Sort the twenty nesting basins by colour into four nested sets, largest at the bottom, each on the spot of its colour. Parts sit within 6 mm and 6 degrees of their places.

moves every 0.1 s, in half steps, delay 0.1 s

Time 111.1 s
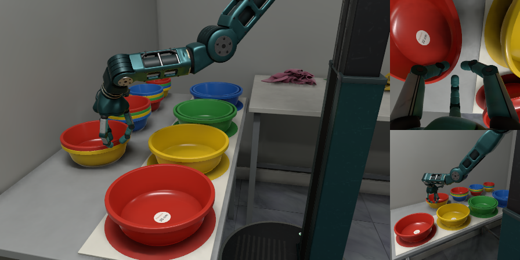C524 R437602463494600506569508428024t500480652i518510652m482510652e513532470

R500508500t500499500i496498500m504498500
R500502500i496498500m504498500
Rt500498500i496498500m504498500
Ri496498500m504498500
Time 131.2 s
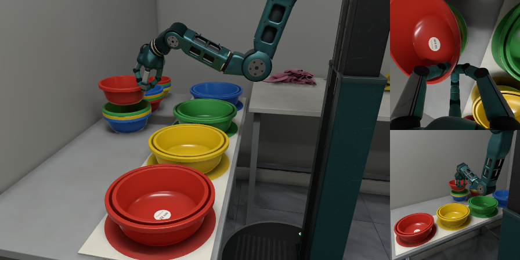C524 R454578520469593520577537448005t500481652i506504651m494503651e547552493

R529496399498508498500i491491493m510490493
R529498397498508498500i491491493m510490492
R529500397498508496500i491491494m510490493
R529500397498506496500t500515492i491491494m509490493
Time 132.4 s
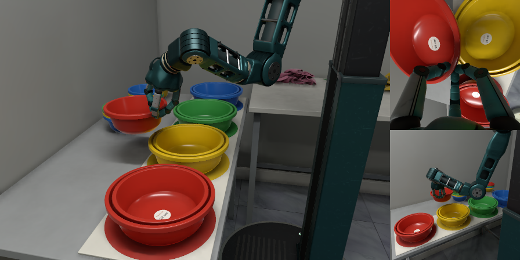C524 R473577452477595522569532435005t500481652i507504651m494504651e545549471

R531498397496504496500i492490494m509489493
R531498399496504496500i492490494m508489493
R533500399i493490494m508489493
R535500399498498498500i493490494m508489493
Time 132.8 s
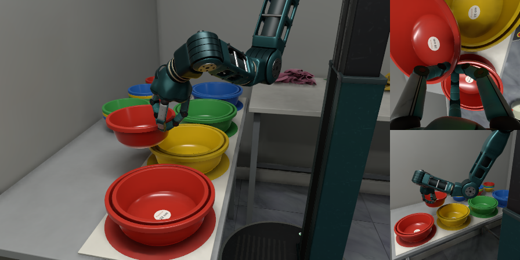C524 R480577429479596521568530433005t500481652i507504651m494503651e543544457

R539498401498490496500i493490494m508489494
R543498405498486496500i493490494m508489493
R547500407496480498500i493490494m508489493
R549504409496476498500t500516491i493490494m508489493
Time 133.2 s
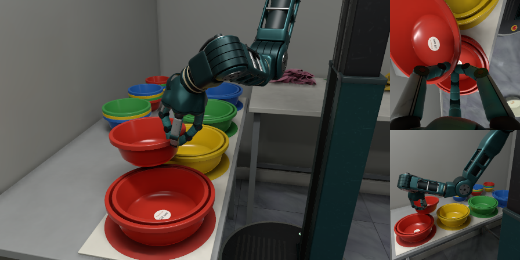C524 R490577408479596517575527440005t500481652i507504651m494503651e545538446

R548520413498474498500i493490494m507489494
R542540425498476498500i493490494m507489494
R531560449498484498500t500516492i494490495m507489494
R515570474498490498500i494490495m507489494
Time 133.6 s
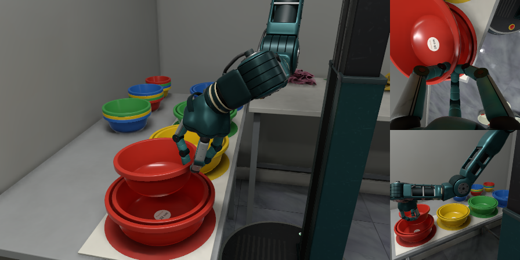C524 R498584392478597513584526452005t500482652i507504651m494504651e548535439

R506564492i494490495m507489494
R500548500t500512494i495493496m506493496
R500534500t500504498i498497499m502497499
R500522500t500499500i501500500m499500500
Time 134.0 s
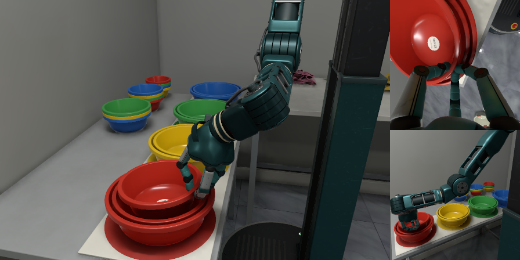C524 R500597390478597512585525454006t500481652i507504651m494504651e548533437

R500512500t500499500i501501500
R500504502t500499500i502501500m499501500
Rt500499500i502501500m498501500
Rt500495499i507504500m493504500
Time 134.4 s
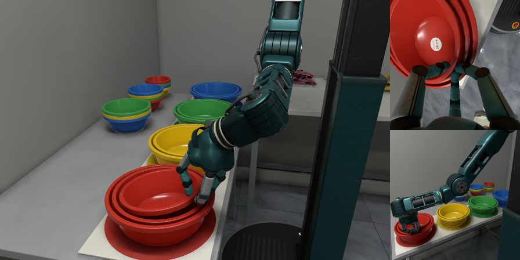C524 R500599390478597512585525454011t500479653i509505651m492505652e548533436

Ri509505500m489506500
Rt500498500i508505501
R498496504i506504501m493504501
R493484520500508500500t500502500i504502501
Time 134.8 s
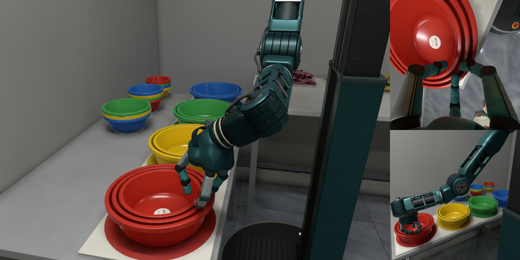C524 R500599391478597512585525454027t500475652i517510652m482510652e548533437

R485472540498516498500t500502500
R476472567498524498500
R469480591498532498500
R465486599498534498500
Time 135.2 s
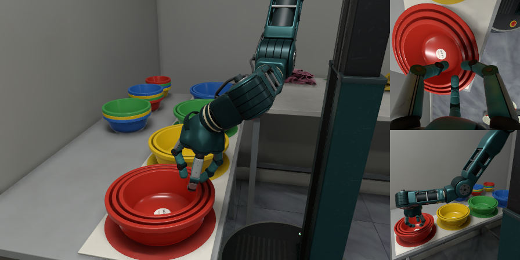C524 R495593405482597514576523440029t500477652i520511652m480512652e547539446

R463490603500532496500
R463494603500530496500
R465496601498528498500
R465496601498520500500
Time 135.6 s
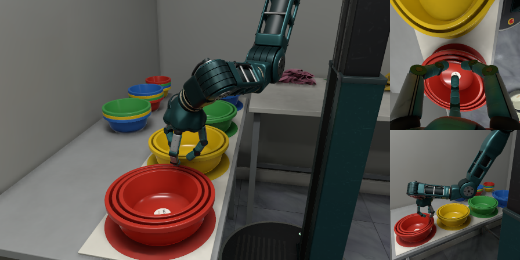C524 R487591427488598515561520423029t500477652i520511652m480512652e544544458

R465496601500512498500
R465498603500506498500
R463500603498500500500
R463500601498492500500
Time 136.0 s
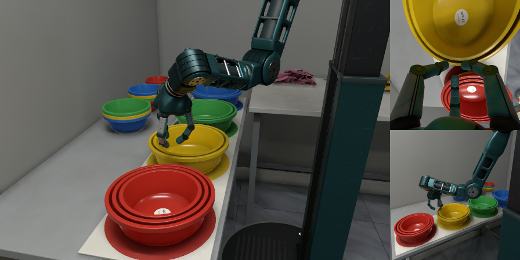C524 R479591450490598514557517420029t500477652i520511652m480512652e544549470

R465500601498490498500
R465500603500488498500
R465500603500486500500
R465500601498486500500
